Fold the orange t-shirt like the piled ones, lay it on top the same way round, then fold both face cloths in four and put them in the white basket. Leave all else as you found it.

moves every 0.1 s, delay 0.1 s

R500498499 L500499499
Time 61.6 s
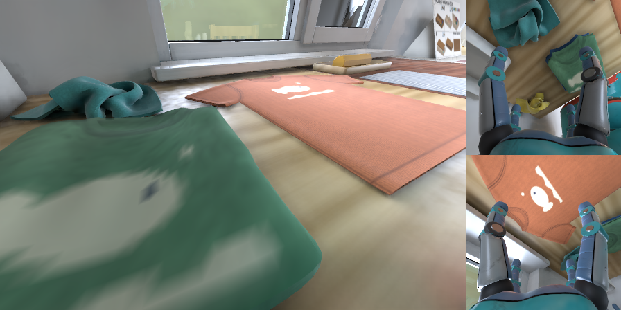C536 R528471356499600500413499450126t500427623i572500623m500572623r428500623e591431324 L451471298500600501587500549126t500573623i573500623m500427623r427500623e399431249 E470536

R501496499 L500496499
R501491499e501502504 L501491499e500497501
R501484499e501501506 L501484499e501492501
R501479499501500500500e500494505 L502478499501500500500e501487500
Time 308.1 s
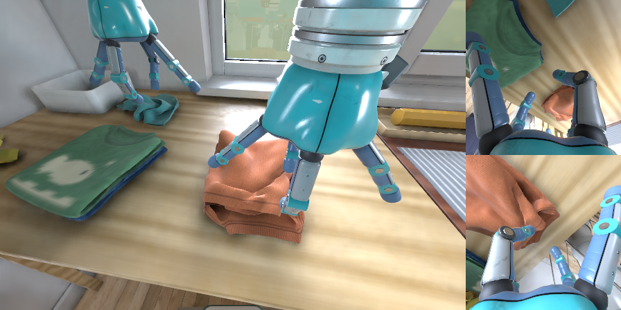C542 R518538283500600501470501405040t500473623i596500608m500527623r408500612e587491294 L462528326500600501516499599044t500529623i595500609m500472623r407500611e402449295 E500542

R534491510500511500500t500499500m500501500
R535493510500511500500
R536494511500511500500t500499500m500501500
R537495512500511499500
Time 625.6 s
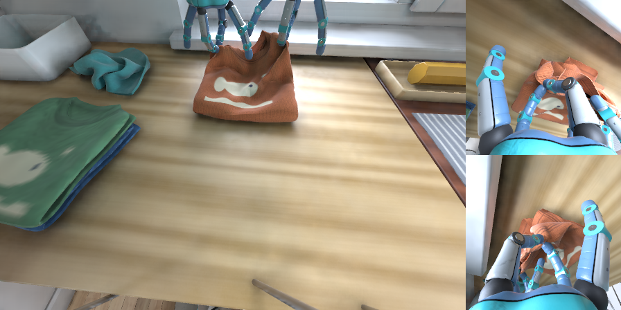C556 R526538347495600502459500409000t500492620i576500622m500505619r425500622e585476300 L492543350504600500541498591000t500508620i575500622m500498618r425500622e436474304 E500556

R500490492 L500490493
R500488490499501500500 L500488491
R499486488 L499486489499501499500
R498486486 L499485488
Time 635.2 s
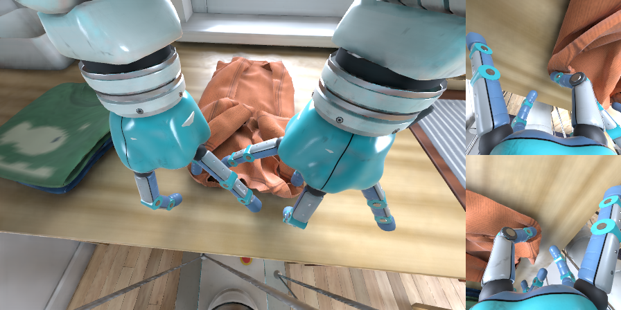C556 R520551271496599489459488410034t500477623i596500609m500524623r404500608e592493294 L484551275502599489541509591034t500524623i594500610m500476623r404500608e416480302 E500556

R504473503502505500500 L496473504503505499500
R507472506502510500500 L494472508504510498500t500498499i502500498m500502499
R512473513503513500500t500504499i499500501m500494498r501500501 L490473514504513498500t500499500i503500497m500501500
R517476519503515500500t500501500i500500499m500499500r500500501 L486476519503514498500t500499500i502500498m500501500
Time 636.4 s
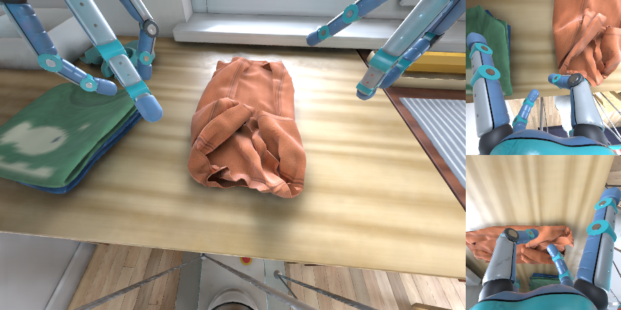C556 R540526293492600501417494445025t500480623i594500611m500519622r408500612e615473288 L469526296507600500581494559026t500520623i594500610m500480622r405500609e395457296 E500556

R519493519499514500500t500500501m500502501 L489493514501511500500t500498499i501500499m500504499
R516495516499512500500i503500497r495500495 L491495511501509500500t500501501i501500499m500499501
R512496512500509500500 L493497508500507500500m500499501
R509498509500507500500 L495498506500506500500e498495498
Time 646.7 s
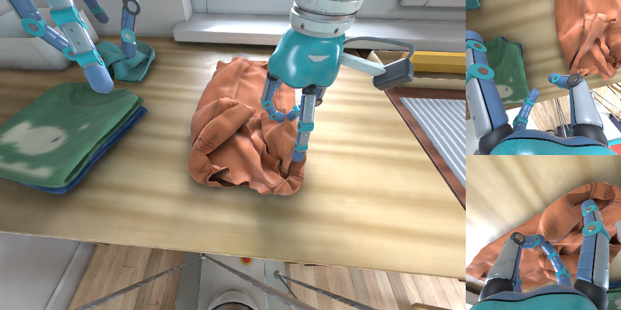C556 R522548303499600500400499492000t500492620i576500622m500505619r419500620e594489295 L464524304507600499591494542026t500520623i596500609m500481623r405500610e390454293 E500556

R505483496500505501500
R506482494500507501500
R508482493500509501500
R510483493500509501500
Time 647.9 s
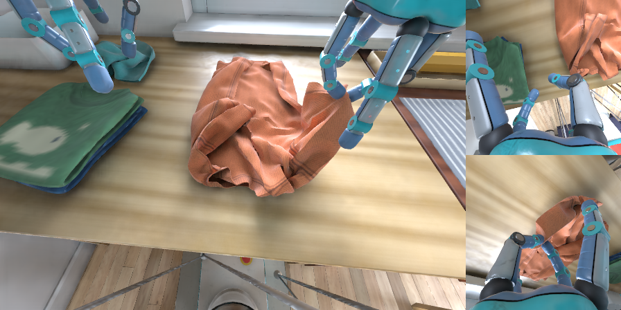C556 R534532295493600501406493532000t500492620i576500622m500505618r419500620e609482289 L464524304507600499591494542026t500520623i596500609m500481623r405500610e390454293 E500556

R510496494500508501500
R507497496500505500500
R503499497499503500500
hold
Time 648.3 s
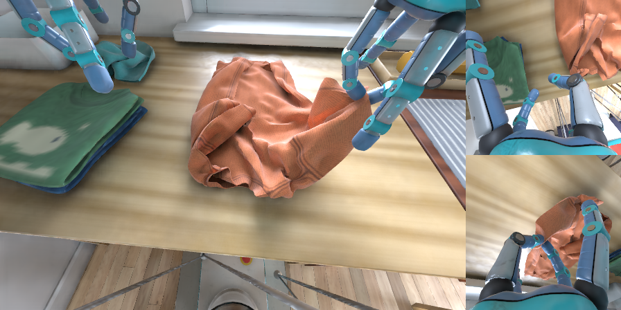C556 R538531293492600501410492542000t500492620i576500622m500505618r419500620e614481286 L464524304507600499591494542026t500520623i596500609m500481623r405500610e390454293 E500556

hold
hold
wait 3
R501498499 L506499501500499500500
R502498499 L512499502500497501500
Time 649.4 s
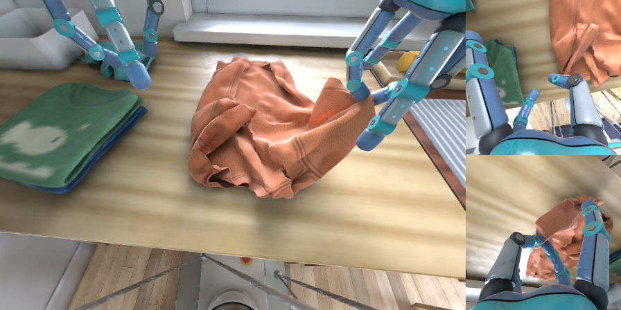C556 R539531293492600501410492543000t500492620i576500622m500505618r419500620e616481285 L471524305506600499588495547026t500520623i596500609m500481623r405500610e398455297 E500556

R504500499 L529508506501491501500
R504500499 L527509505500491502500
R504500499 L525510504500491502500
R504499499 L524511504500491501500
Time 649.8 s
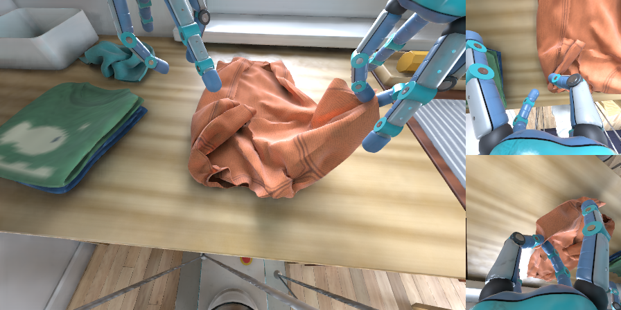C556 R541531292492600501410492543000t500492620i576500622m500505618r419500620e617481284 L483528307504600500581497558026t500520623i596500609m500481623r405500610e411459302 E500556

R504499499 L522512504500492501500
R504500499 L519513503500492501500
R505500499 L516513502501492501500
R505500499 L515514502501493501500
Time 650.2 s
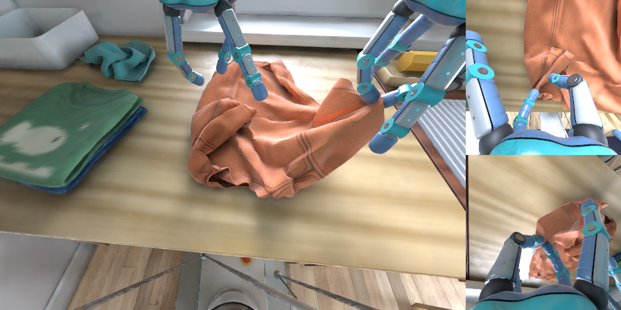C556 R542532292491600501410492543000t500492620i576500622m500505618r419500620e619481283 L493533309502600499573499568026t500520623i596500609m500481623r405500610e422463304 E500556

R504501499 L514517502500495500500
R504501499 L512520502500496500500
R505501498 L511523502501497501500
R505501498 L510525501501498501500
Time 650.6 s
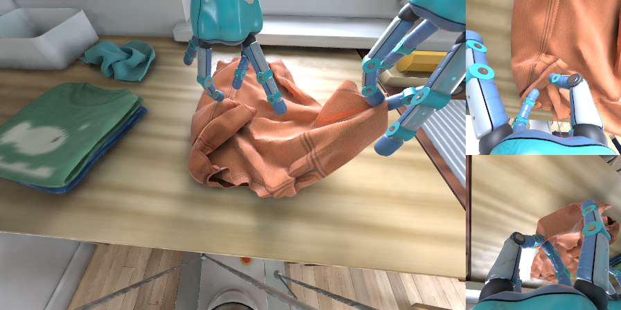C556 R544533292492600501410492543000t500492620i576500622m500505618r419500620e620481281 L499541311501600500567499574026t500520623i596500609m500481623r405500610e429469304 E500556

R505501499 L508524501500498500500
R504501499 L505521501500498500500
L503517500
R502500499 L503511499501499500500
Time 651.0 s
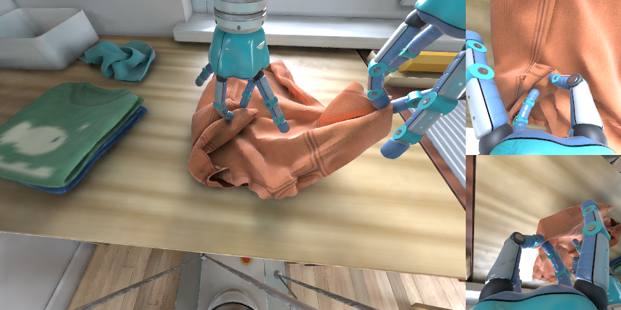C556 R547534292492600501410492543000t500492620i576500622m500505618r419500620e622481279 L502552311500600500564500577026t500520623i596500609m500481623r405500610e435476303 E500556

L501505499
L500501499
R500499499 Lt500501500m500499500
hold
Lm500498500
hold
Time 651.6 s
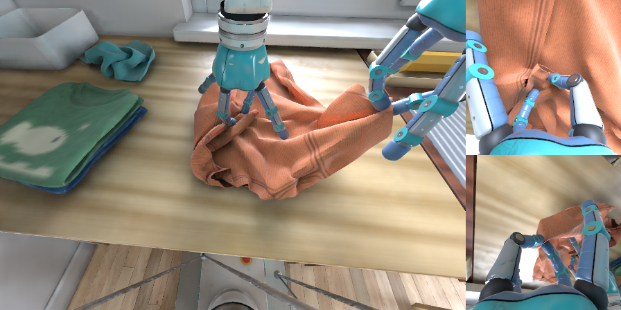C556 R547534292492600501410492543000t500492620i576500622m500505618r419500620e623481279 L503555312500600501563500577026t500519623i596500609m500481622r405500610e436477303 E500556

Lm500498501
hold
Lt500502500
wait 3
Lm500500501
Lt500497499i499500501m500505498r500500499
Lt500493497i495500504m500510495r502500502
Lt500493497m500511495r505500504
Li495500504m500506498r506500504
Lt500499500i495500504m500501500r505500504
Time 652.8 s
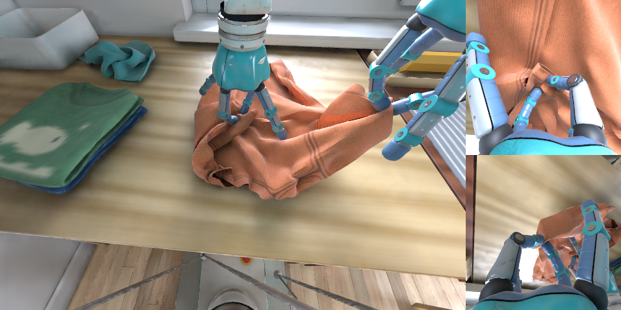C556 R547534292492600501410492543000t500492620i576500622m500505618r419500620e623481279 L503556312500600501563500577014t500515620i593500611m500488619r408500612e436478303 E500556

Lt500501501i495500504m500497502r505500504
Lt500502502i494500504m500496502
Lt500502502r499500499
Li499500500m500497502r495500496
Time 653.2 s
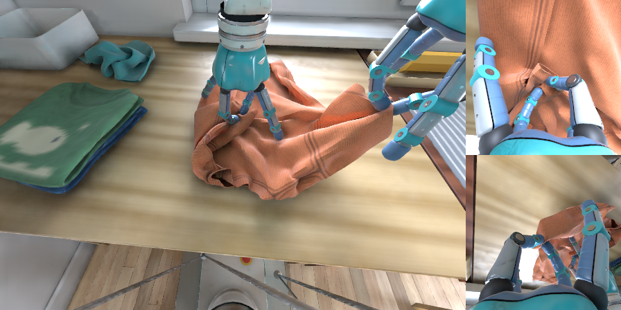C556 R547534292492600501410492543000t500492620i576500622m500505618r419500620e623481279 L503556312500600500563500577013t500515621i587500616m500488620r414500617e436478303 E500556

Lt500502501i503500498m500497502
Li505500497r494500495
Li505500497r494500495
Li503500498r497500498
Li504500497m500497501r496500497
Lt500499500i506500495m500500501r493500494
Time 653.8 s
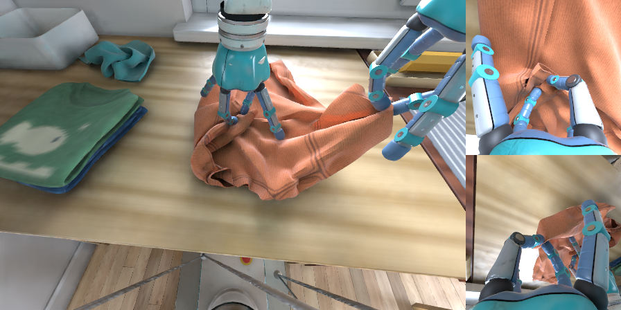C556 R547534292492600501410492543000t500492620i576500622m500505618r418500620e623481279 L503555312500600501563500577017t500516622i591500613m500486622r411500615e436478303 E500556

L500500500t500495498i502500498m500506497r495500496
Lt500491496i498500502m500513494r500500499
Li495500504r504500503
Lt500496499i495500504m500506498r505500504
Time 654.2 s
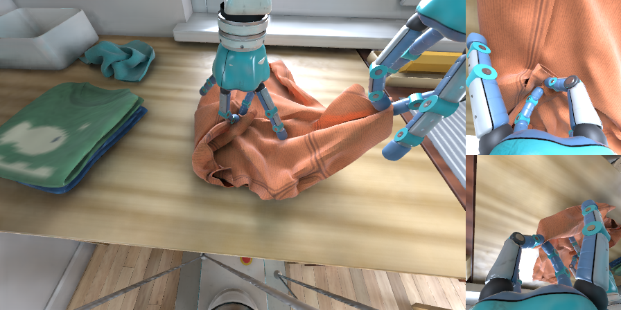C556 R547534292492600501410492543000t500492620i576500622m500505619r418500620e623481279 L503556312500600501563500577004t500510620i593500612m500493619r408500612e436478303 E500556

Lt500500501i495500504m500500501r505500504
L500499499t500501501i494500504m500498502r506500504
L500500499t500502501i497500502m500497502r502500501
Lt500502501i500500499m500497502
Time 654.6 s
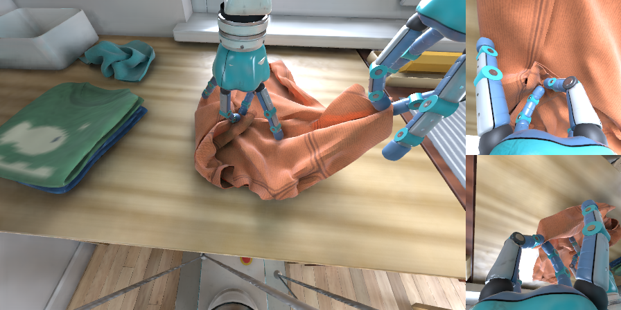C556 R547534292492600501410492543000t500492620i576500622m500505619r418500619e623481279 L503556312500600501563500577004t500510621i586500617m500493619r414500617e436478303 E500556

Li501500499m500496502r499500499
Lt500502501i502500499m500496502r498500499
Li503500498m500496502r497500498
Lt500502502i503500498r497500498
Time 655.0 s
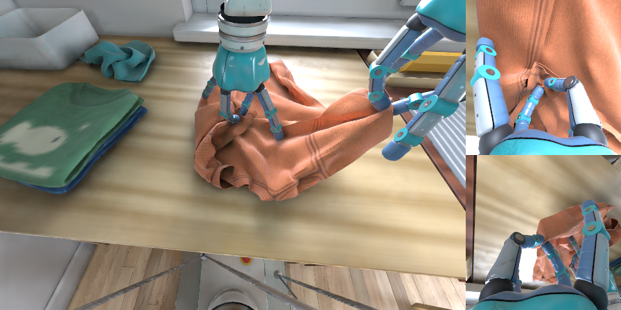C556 R547534292492600501410492543000t500492620i576500622m500505619r418500619e623481279 L503556312500600501563500577006t500511621i588500615m500492620r412500615e436478303 E500556

Lt500503502i504500497m500495503r496500497
Lt500502501i507500494m500498502r493500494
Lt500497498i503500497m500505498r496500497
Lt500491495i499500501m500513493r501500501
Lt500486492i495500504m500519487r505500504
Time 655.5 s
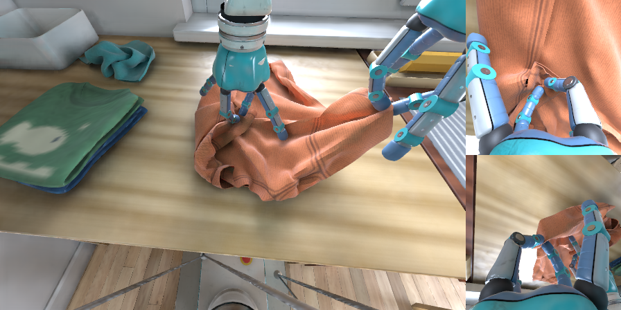C556 R547534292492600501410492543000t500492620i576500622m500505619r418500619e623481279 L503556312500600501563500577004t500510621i593500611m500493620r406500611e436478303 E500556

Lt500481487m500525479
Lt500480485i495500504m500527475r505500504
Li494500504m500527476r505500504
Lt500481486r505500503
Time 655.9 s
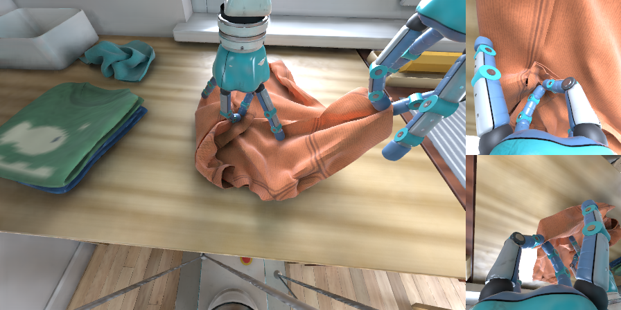C556 R547534292492600501410492543000t500492620i576500622m500505619r418500619e623481279 L503556312500600501563500577000t500507620i588500615m500495619r412500615e436478303 E500556

Lt500478482m500530471r503500502
Lt500477482i496500502m500531470r502500501
L500500499i496500502r503500502
Lt500477481i496500502
Li496500502
Li496500502
hold
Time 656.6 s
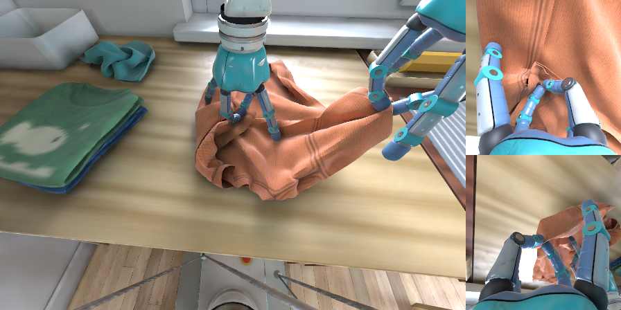C556 R547534292492600501410492543000t500492620i576500622m500505619r417500619e623481279 L503556312500600501563500577000t500507620i579500620m500495619r418500619e436478303 E500556

Li497500501
Lr499500499
hold
Lr500500499
Lr502500501
Lr504500502
Lr505500502
hold
Lr503500501
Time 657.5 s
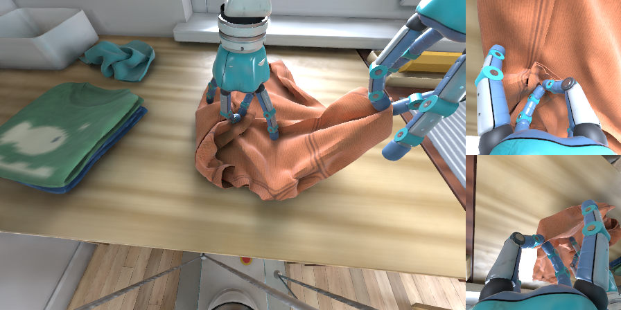C556 R547534292492600501410492543000t500492620i576500622m500505619r417500619e623481279 L503556312500600501563500577000t500507620i576500622m500495619r424500621e436478303 E500556

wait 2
L499496499
R501499499 L498492498
L498488498
R501499498 L497485498
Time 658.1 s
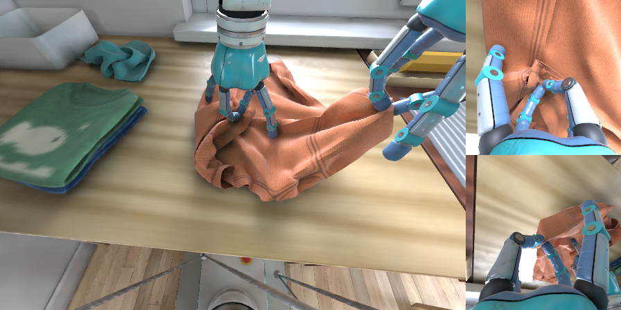C556 R547534292492600501410492543000t500492620i576500622m500505619r417500619e623481279 L503554311500600501563500577000t500507620i576500622m500495619r424500621e435477303 E500556

R502500498 L495482497
R502500498 L494481496
R502500498 L493481496500501500500
L492482495499503500500
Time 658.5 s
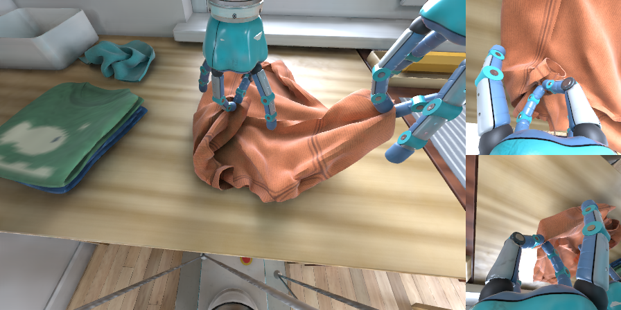C556 R548535291492600501410492543000t500492620i576500622m500505619r417500619e624481278 L501547310500600501564499577000t500507620i576500622m500495619r424500621e432473304 E500556

R502499498 L490483495499506500500
R502500498 L489484494500507499500
R502500498 L487484494500508499500
L485484493500508499500
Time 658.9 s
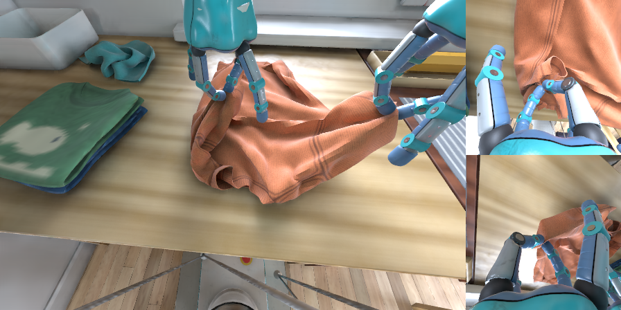C556 R549535291492600501410492543000t500492620i576500622m500505619r417500619e624481277 L496540308501600500570499571000t500507620i576500622m500495619r424500621e427468304 E500556

R501499498 L484484493500508499500
R502500498 L484485493500509499500
R502500498 L483487493500509499500
R502500498 L483489492499508499500
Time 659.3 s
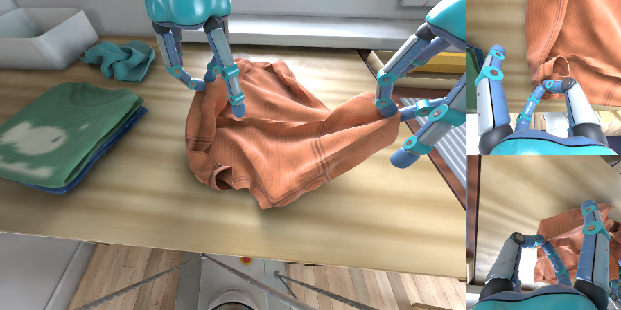C556 R549535290492600501410492543000t500492620i576500622m500505619r417500619e625481277 L489534305502600500579498562000t500507620i576500622m500495619r424500621e419464304 E500556

R502500498 L483490492499508498500
R502500498 L482492493500508498500
R502500498 L482496493500508499500
R502501498 L483498493500508499500
